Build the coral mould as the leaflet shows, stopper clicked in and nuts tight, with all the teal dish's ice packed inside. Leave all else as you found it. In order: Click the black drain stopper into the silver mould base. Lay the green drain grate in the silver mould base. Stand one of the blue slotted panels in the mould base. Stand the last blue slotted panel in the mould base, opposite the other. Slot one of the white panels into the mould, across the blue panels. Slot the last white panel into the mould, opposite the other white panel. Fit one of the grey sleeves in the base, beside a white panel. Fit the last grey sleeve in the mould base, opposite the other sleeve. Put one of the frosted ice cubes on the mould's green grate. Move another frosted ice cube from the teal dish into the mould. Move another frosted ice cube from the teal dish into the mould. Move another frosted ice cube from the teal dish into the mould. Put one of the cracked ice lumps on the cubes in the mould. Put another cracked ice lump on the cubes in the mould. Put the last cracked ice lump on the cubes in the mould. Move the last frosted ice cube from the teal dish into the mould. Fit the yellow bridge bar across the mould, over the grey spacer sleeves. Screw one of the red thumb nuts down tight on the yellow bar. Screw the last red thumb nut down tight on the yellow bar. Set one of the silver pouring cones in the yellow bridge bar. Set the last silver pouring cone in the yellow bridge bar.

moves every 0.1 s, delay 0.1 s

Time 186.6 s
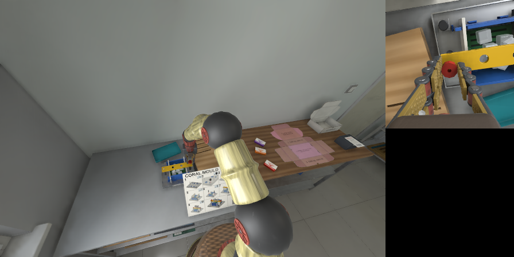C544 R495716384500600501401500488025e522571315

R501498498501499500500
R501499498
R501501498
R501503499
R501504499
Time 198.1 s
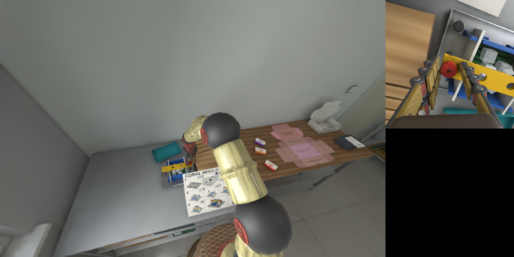C545 R496720383500600502418501443035e521572315

R501498499500498501500
R501498499500486501500
R501498499500471500500
R502498499500457500500
R501498499500447500500
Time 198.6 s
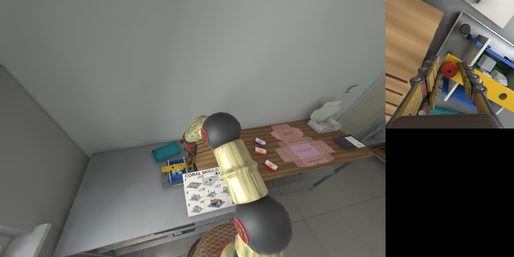C545 R496719383499600501437501422035e522572315

R502499499500443500500
R502499499501442500500
R502498499501442500500
R501498499500442500500
R501498500500442500500
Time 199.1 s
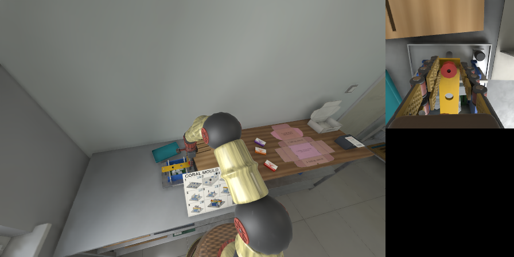C545 R496720383499600501537501407035e522572315

R501498500500442500500
R501498500500442500500
R501498499500442500500
R501498499500442500500
R501498500501442500500
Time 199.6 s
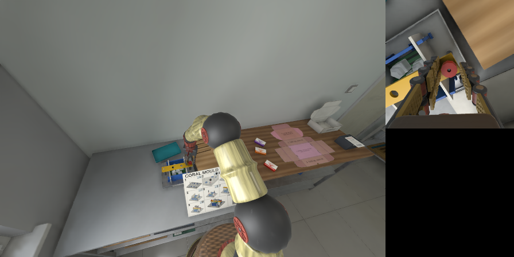C545 R496719383499600499599501488035e522573316

R501499500501442500500
R501499499500442500500
R500498499500442500500
R500498499500442500500
R501498498500442500500
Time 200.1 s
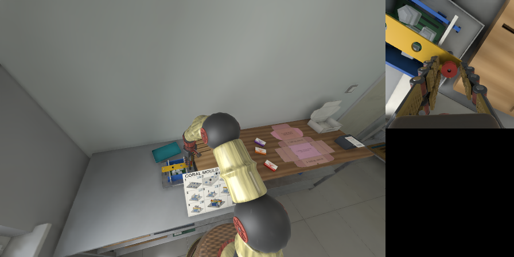C545 R496719384500600500558500581035e521573316

R501499498500442500500
R501498499501443500500
R501498499501443500500
R501498499500442500500
R501499499500442500500
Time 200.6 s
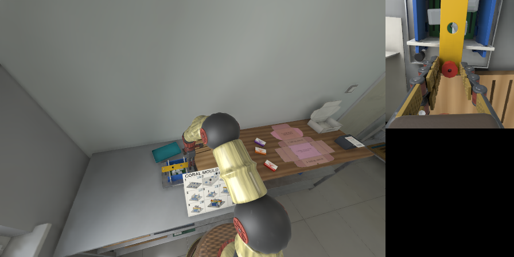C545 R496719383501600501457500590035e521573315

R501498499500442500500
R501498498500444500483
R501498499501451500500
R501498499501462500500
R501498499500479500500
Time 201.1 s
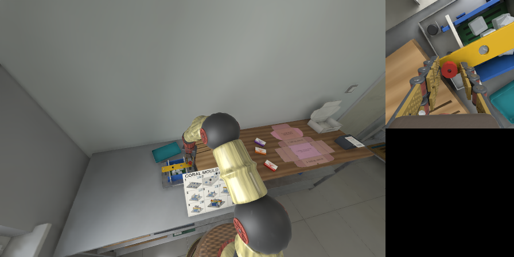C545 R495720383501600502401500514035e521573315

hold
hold
R501498499500500501500
hold
hold
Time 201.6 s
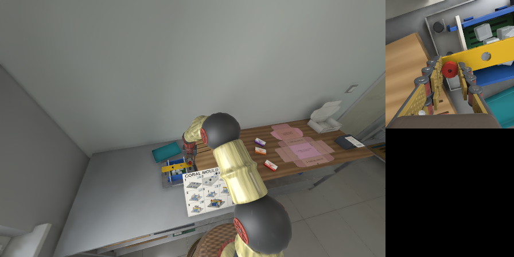C545 R495720383500600501400500502026e521573315

R501498499500514500500
R500498499500530500490
R500498499500544500500
R500498499500553500500
R501498499500557501500
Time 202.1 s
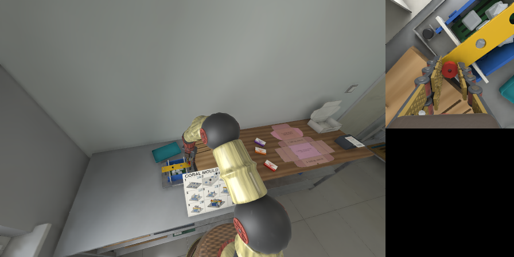C545 R495720383501600501413500549025e521573315

R501498500500558501500
R501498500500559500500
R501498500500558500500
R501498500500558501500
R501498500500558501500
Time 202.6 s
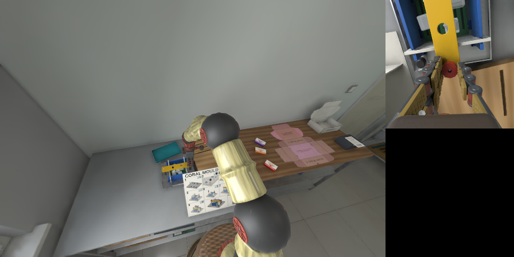C545 R495720383501600500501500600025e521573316

R502498499500558500500
R502498499500558500500
R502498499500558500500
R502498499500558500500
R502498499500558500500
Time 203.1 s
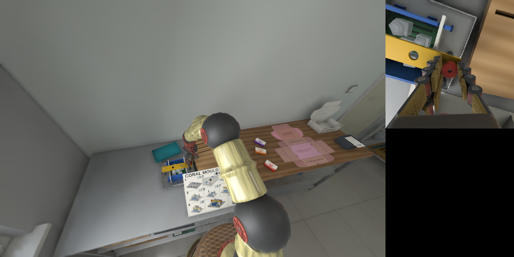C545 R496720384500600500588500547025e522573316

R502498498500558501500
R502498498500558501500
R502498498500558500500
R502498498500558501500
R502498498500558501500
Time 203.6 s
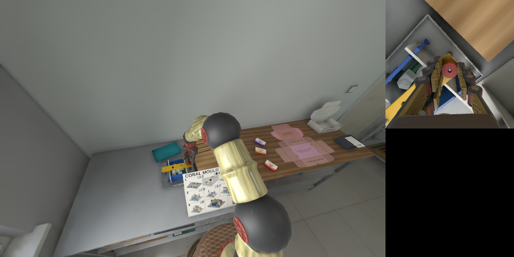C545 R496720383499600500584501445025e522573315

R501498498500558501500
R501498498500558501500
R501498498500558501500
R501498498500558501500
R501498498500558500500
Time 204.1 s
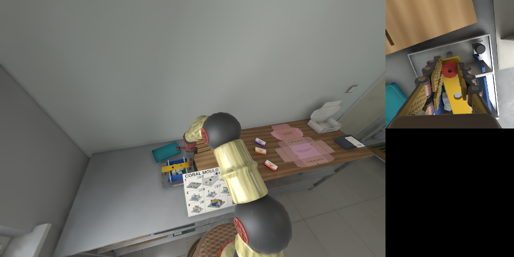C545 R496720383499600501492501400025e522572315

R501498498500556500500
R500498498500548500500
R500498498500538500510
R501498498500522501500
hold
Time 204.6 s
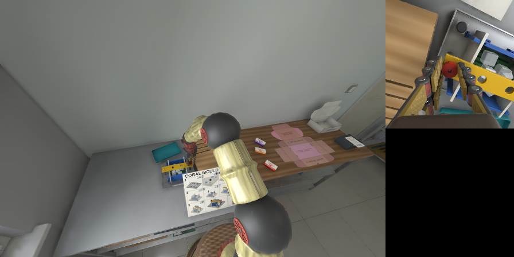C545 R496720383500600502419501441025e521572315

hold
hold
hold
R501498500500498500500
R501498500500486500500
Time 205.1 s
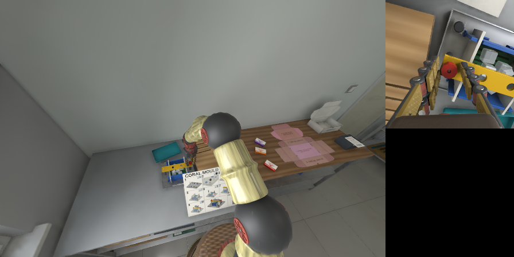C544 R496720383499600502418500443035e522572315

R501498499500472500500
R501498499500459500500
R501498499500449500500
R502498499500445500500
R502499499500444500500
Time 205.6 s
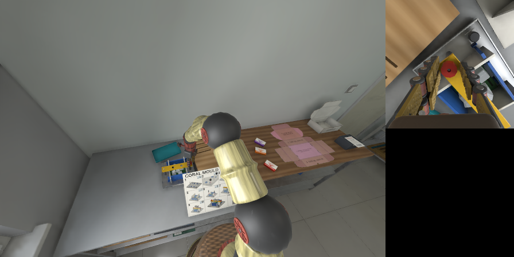C545 R496720383499600501471501404035e522572315

R502499499501444500500
R501498499501444500500
R501498499500445500500
R501498500500445500500
R501498500500444500500
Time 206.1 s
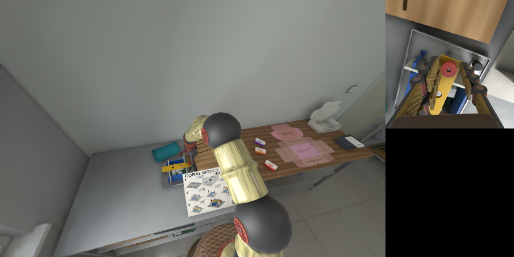C544 R496720383499600500567501426035e522573315

R501498500500444500500
R501498500500444500500
R501499499500444500500
R501499499501445500500
R501499499501445500500
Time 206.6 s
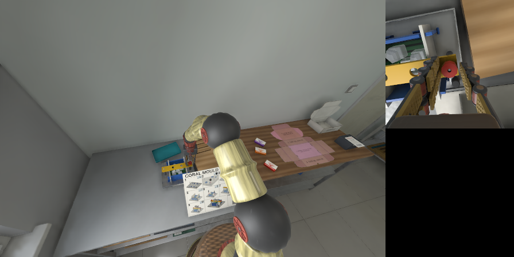C545 R496720383500600499598501520035e522573316

R501498499500444500500
R500498499500444500500
R500498499500444500500
R501498499500445500500
R501498499500445500500
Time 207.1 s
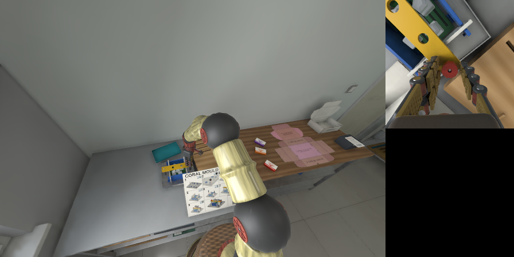C545 R495720383500600500533500594035e521573316

R501498499501444500500
R501498498501444500500
R501498498500446500483
R501498499500454500500
R501499500500464500500
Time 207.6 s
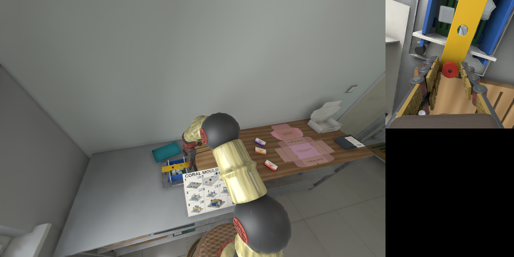C544 R495720383501600501438500579035e521573316

R501499499500479500500
R501498499
hold
hold
hold
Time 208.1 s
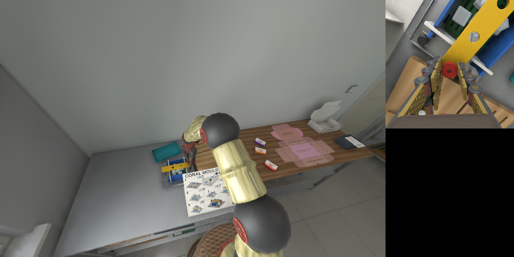C545 R495720383501600501420500561025e521573315

hold
R501498499500514500500
R501498499500529500500
R502498499500542500500
R502498499500551500500
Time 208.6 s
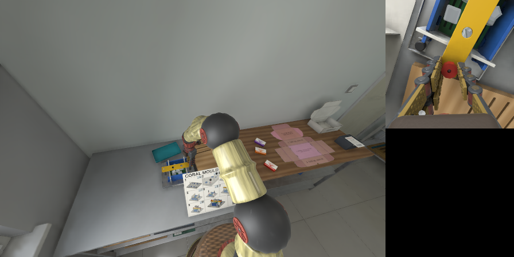C545 R495720383501600500441500580025e521573315

R502498499500555500500
R502498499500555500500
R502498499500555500500
R502498499500556500500
R502498499500556500500
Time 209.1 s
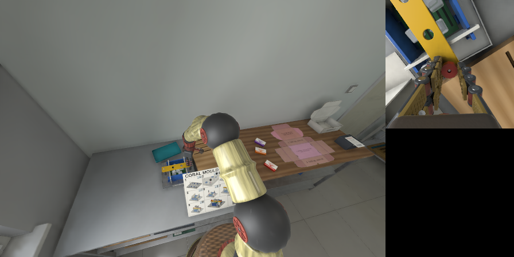C545 R496720384501600500536500593025e521573316

R502498498500556500500
R502498498500556500500
R502498498500556500500
R502498498500556500500
R502498498500556500500
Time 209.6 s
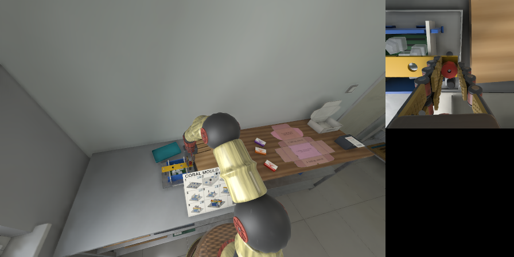C545 R496720383500600500599500516025e522573316

R501498498500555501500
R501498498500555501500
R501498498500556500500
R501498498500556501500
R501498498500556501500
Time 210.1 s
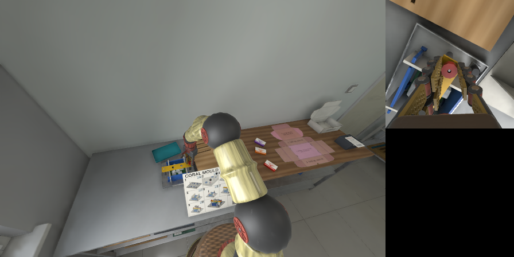C545 R496720383499600501565501424025e522573316

R501498498500556500500
R500498498500556500500
R500498498500555501500
R500498498500555501500
R500498499500554500500
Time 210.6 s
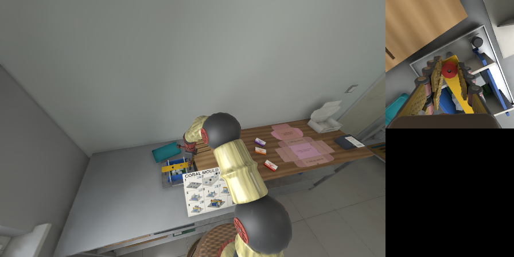C545 R496720383499600501469501405025e522573315

R501498499500547500500
R501498499500537501510
R501498499500521501500
hold
hold
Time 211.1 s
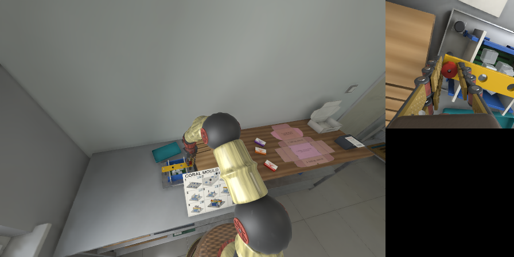C545 R496720383500600502418501443027e522573315

R501498499500500500500
hold
R501498499500497500500
R501498499500486500500
R501498499500473500500
